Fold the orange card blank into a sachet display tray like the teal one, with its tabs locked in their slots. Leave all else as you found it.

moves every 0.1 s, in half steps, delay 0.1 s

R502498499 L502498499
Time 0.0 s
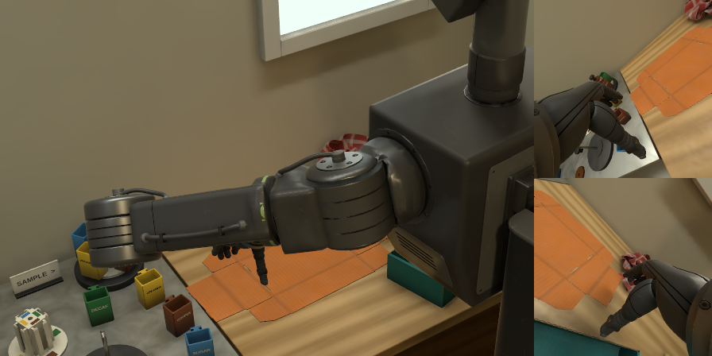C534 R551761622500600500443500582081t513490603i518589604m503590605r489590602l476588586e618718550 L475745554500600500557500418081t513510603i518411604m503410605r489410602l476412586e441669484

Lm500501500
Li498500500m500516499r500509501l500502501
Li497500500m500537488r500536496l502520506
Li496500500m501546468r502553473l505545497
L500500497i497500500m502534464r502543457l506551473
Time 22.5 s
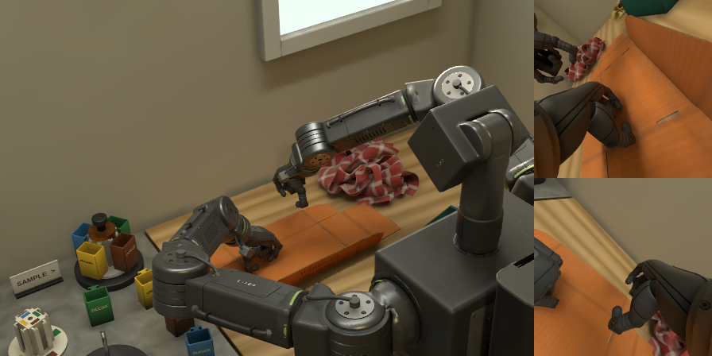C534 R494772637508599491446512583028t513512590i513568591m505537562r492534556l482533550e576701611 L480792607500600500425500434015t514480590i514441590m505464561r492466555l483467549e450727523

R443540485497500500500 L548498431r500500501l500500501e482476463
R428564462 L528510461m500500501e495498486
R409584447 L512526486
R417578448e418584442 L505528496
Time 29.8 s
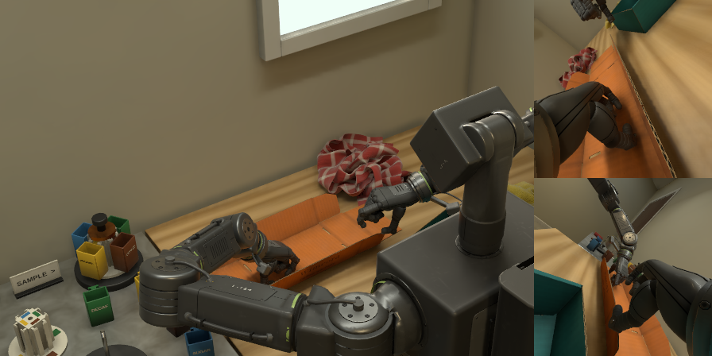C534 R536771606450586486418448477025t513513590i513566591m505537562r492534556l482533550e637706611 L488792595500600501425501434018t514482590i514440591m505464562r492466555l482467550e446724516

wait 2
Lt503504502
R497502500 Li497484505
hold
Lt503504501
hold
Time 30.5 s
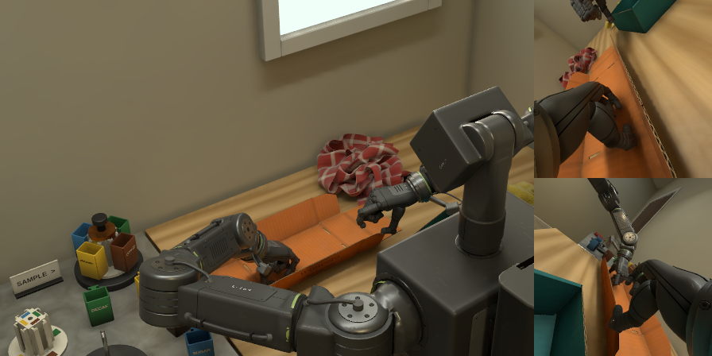C534 R535771606450586486417449477025t513513590i513566591m505537562r492534556l482533550e637706611 L488792595500600501425501434018t514482590i514440590m505464562r492466555l482467550e446724516

Lt502503501
Lt502502500
hold
R502518499
R503546498500502500500e506550505
R504554502e509554505
R505542509e505544504
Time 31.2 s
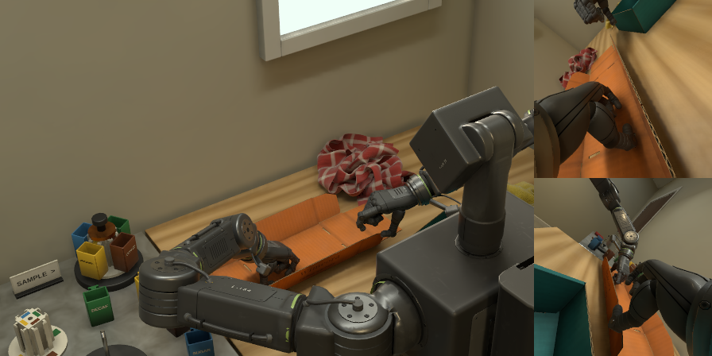C534 R535774606450586486417449477025t513513590i513566591m505537562r492534556l482533550e637709612 L488792595501600501425501434018t514483589i514440590m505464562r492466555l482467550e446724516

R499520521500498500500e494522505
R492508536500494500500e482506509
R481502547500492500500e470502513 Lt502503501
R469500554500490500500e458504517
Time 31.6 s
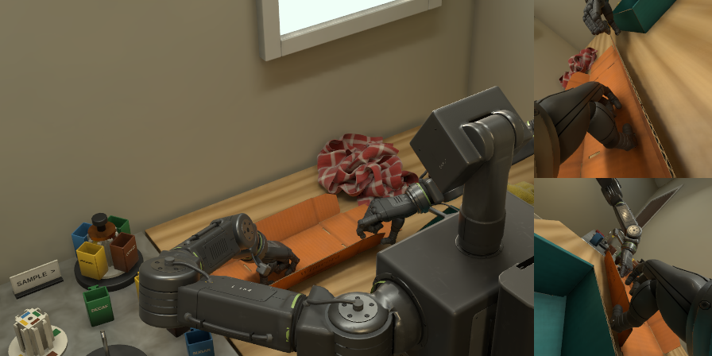C534 R535779610451586486418448476025t513513590i513566591m505537562r492534556l482533550e635714613 L488792595501600501425501434018t514483589i514440590m505464562r492466555l482467550e446724516

R453502551500490497500e443510521
R437504543502488493500t501500500e423502524
R427510526504486489500e407496524
R420518511507484487500 Li497485506
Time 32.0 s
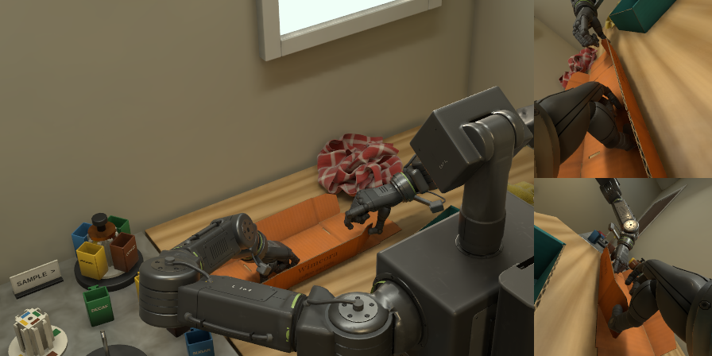C534 R529780618453587483418450471025t514513590i513566591m505537562r492534556l482533550e627715616 L488792595500600501425501434018t514483589i514440590m505464562r492466555l482467550e446724516

R423526491507484487500
R428528475507486487500t499501500 Lt502504501
R444526457506488488500
R462522444505488491500
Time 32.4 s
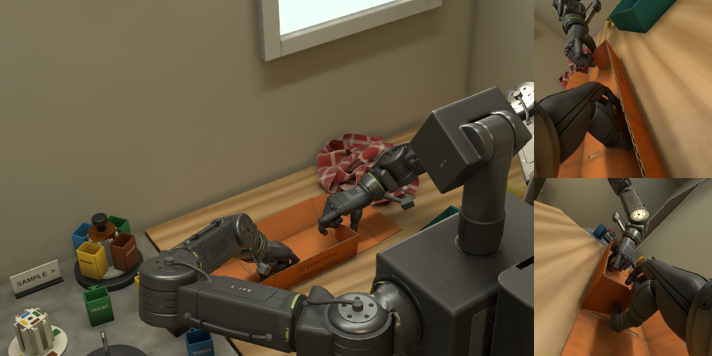C534 R514784617463591482418459460026t514513591i513566591m505537563r492534556l482533550e606714619 L488792595500600501425501434018t514483589i514440590m505464562r492466555l482467550e446724516

R480516442m500499500 Lt503504501
R494512449502494496500t501502500 Lt503505501
R500508467500498500500
R501498489t501501500
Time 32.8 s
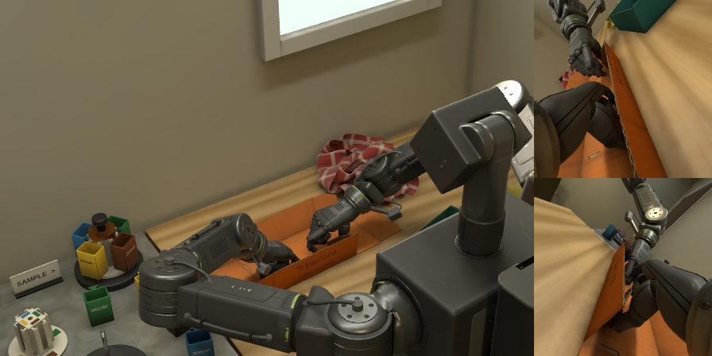C534 R511786608467593482419463456025t512514590i513566591m505537562r492534556l482533550e603713619 L488792595500600501425501434018t514483589i514440590m505464562r492466555l482467550e446724516

R504486515498506504500 Lt503505501
R509470538496512508500t501500500
R521440550494518512500t500499500 Lt502505501
R532408548493522513500
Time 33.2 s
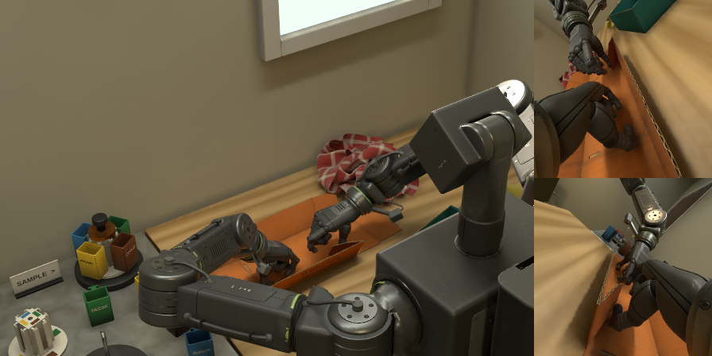C534 R512783610464592483418460459024t513514590i513566591m505536563r492534556l482533550e608712619 L488792595500600501425501434020t515484590i514440591m505464562r492466555l482467550e446724516

R530412555495524514500 Lt502506500
R516442573500526513500 Lt503506500
R494476600504526512500
R472494625509526511500
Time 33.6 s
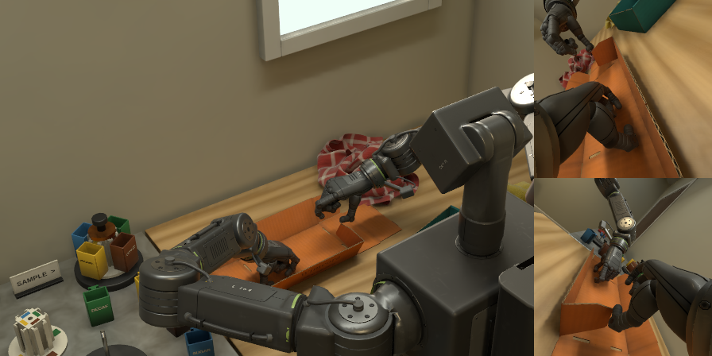C534 R516771619455588486417453470025t513514590i513566591m505536563r492534556l482533550e616709618 L488792595500600501425501434020t515484589i514440591m505464562r492466555l482467550e446724516

R456504640513526510500 Lt503507500
R445506645516526511500 Lt503506500
R449512627516522508500
R460518596512518506500
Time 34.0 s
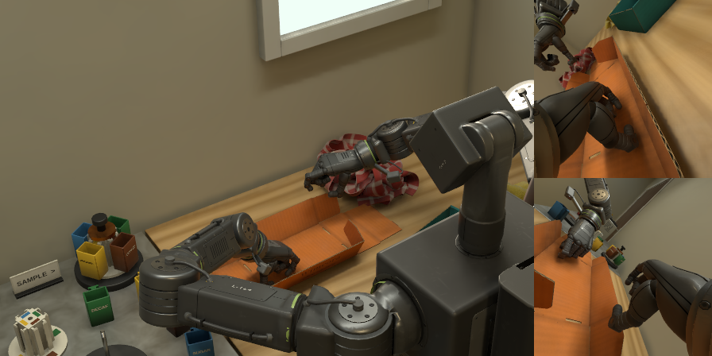C534 R510770642449586498416450480025t513514590i513566591m505536563r492534556l482533550e611714619 L488792595500600501425501434020t515485590i514440591m505464562r492466555l482467550e446724516

R474534558
R486554528504506502500
R500554507
R516536495503502500500
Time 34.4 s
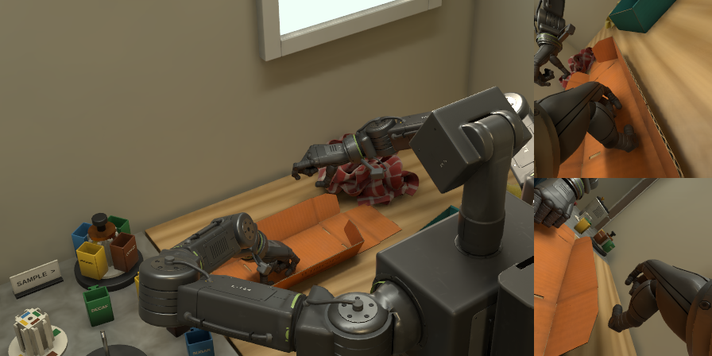C534 R504775655447584506416448484025t513514590i513566591m505536563r492534556l482533550e602721620 L488792595500600501425501434020t515485590i514440591m505464562r492466555l482467550e446724516

R529516482
R537504466
R538500451
R531500438500500497500
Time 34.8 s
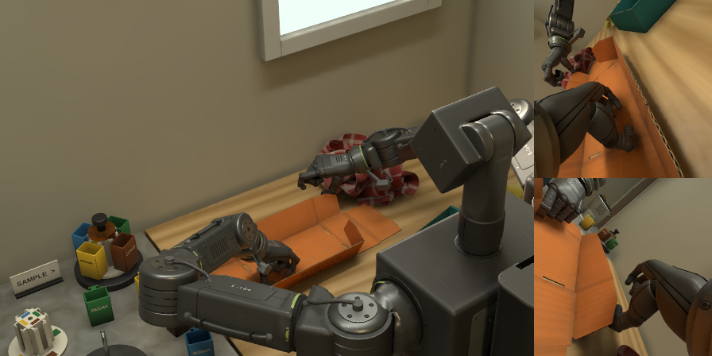C534 R508779652447584508416448484025t513514590i513566591m505536563r492534556l482533550e608723620 L488792595500600501425501434020t515485590i514440591m505464562r492466555l482467550e446724516

R518504428501498494500
R505510421500498490500
R485518421502498486500
R468526426502500483500t501500500
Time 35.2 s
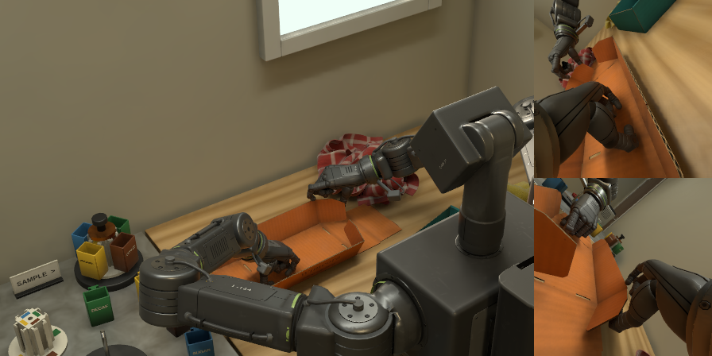C534 R512780641449586509415451483025t513514590i513566591m505536563r492534556l482533550e616721619 L488792595500600501425501434020t515485590i514440591m505464562r492466555l482467550e446724516

R452530441502500483500
R440532458502500483500 Li497484505
R434526480
R433522501500500493500
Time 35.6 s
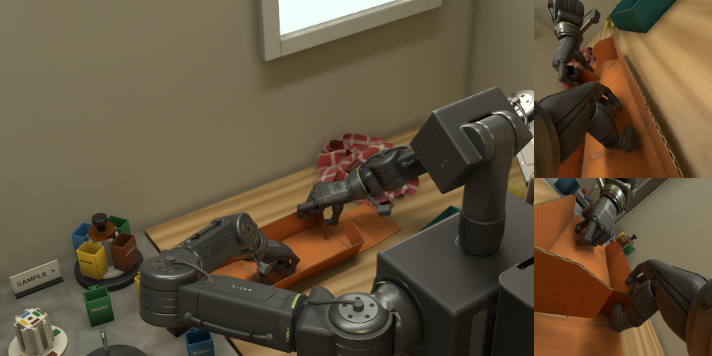C534 R505784630458590510410460482026t513513591i513566591m505537562r492534555l482533550e605717620 L488792595500600501425501434021t516486590i514440591m505464562r492466555l482467550e446724516

R444518513499500496500
R460520513r500500502
R482516506498500501500t499502500 Li497486505
R506510498t498503499m500498500r500500502
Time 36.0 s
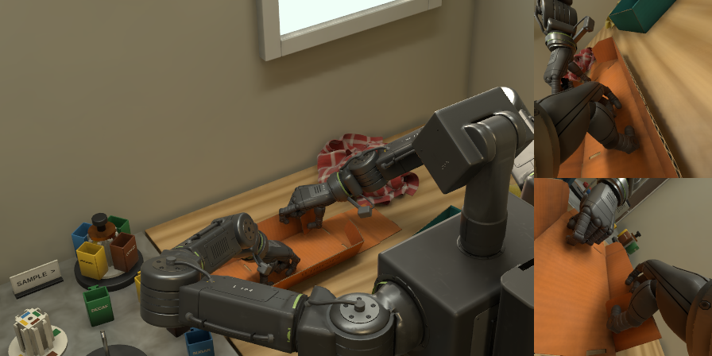C534 R497784631460591511409463482028t515512591i513566591m505538563r492533555l482533550e598716619 L488792595500600501425501434023t516487590i514439591m505464562r492466555l482467550e446724516

R526488495498500507500
R540460502497500512500m500497500
R549432515497500515500
R554416524495498514500t499500500m500498499 Li497487505
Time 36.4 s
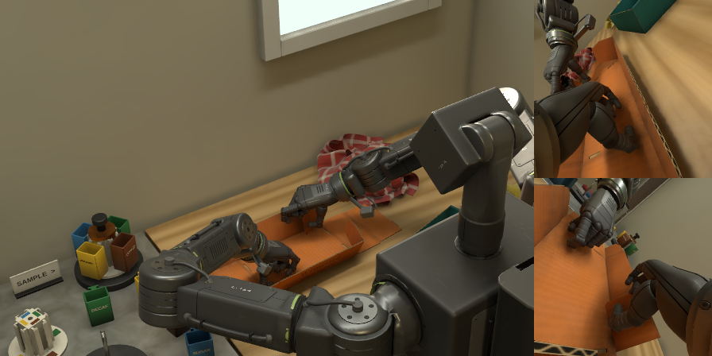C534 R501781630457590510411459483024t513514590i513566591m505536563r492534557l482533550e606716619 L488792595500600501425501434023t516486590i514438591m505464562r492466555l482467550e446724516

R569432528495492504500t500499501m500501499r500500499
R593468532494482489500t500498501i500501500 Li497487505
R618500535493470475500m500501500e535442486
R635522535492462463500e530464490 Li497488505
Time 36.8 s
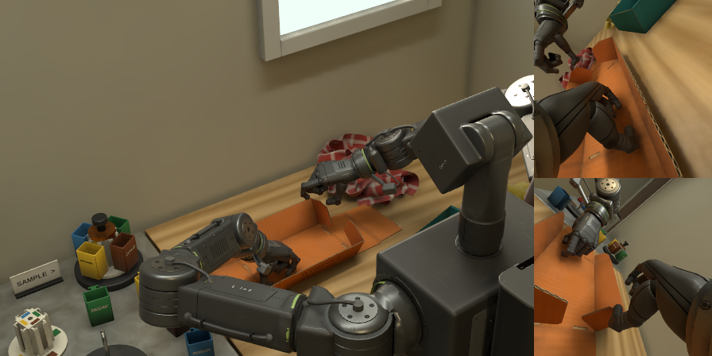C534 R514771634455589505412458478025t513513591i513566591m505536562r492534556l482533550e616706617 L488792595500600501425501434023t516486590i514439591m505464562r492466555l482467550e446724516

R633536532492462460500t500499500i500501500e531494494
R619548527494466462500e527520499
R598564523496474468500t500499500i500501500e521542504
R579578520498480474500t500499500e515558506
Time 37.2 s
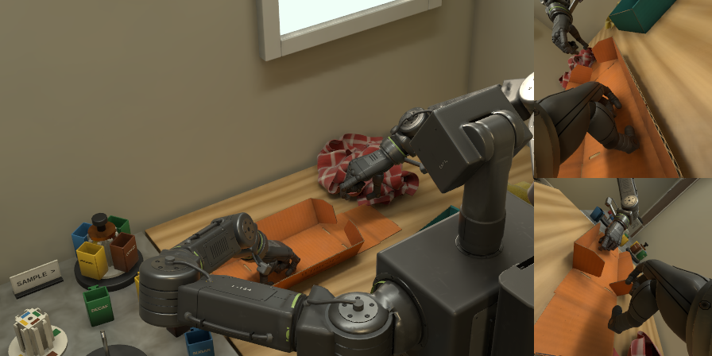C534 R533775638472596495412472462027t513512591i513567591m505536562r492534556l482533550e620706617 L488792595500600501425501434023t516487590i514439591m505464562r492466555l482467550e446724516

R554570514499486483500e511554504 Li497489505
R532544508500492490500e507536502
R512518503
hold
